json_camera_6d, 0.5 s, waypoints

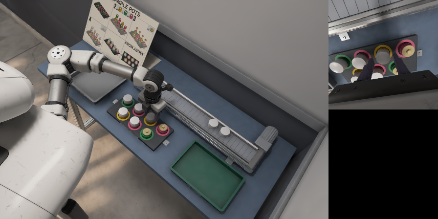R -57 21 1124, -8 56 82, 75 58 -32, 52. Base. Camera 1004, 8 -57 -82
{"arm": {"position": [-0.057, 0.021, 1.124], "rotation": [0.655, -0.593, 0.469, 0.752, 0.576, -0.322], "gripper": 0.052}, "base": [0.000, 0.000, 0.000]}

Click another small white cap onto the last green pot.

{"arm": {"position": [0.014, 0.000, 1.077], "rotation": [0.495, -0.695, 0.522, 0.865, 0.448, -0.224], "gripper": 0.052}, "base": [0.000, 0.000, 0.000]}
